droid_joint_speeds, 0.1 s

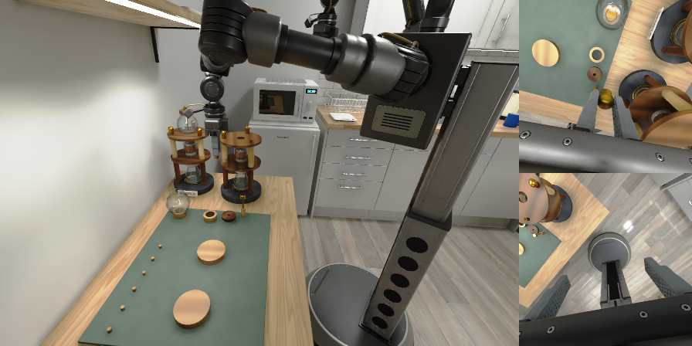R joints 158 3 -124 111 -35 54 -155, 385 -37 1327, 0 0 -100, 0 -100 0, 110. L joints 107 46 -118 95 -73 10 -4, 537 388 1044, 0 1 -100, 61 -79 0, 22. Torso joints 838. Base. Camera -37 895 1361, 53 -71 -47, -79 -61 3

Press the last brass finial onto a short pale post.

[-0.02, -0.02, 0.00, -0.01, 0.00, -0.01, 0.00, 0.00, 0.13, -0.32, 0.13, 0.27, -0.06, 0.13, 0.26, 0.88, 0.005, 0.000, 0.000, 0.00]
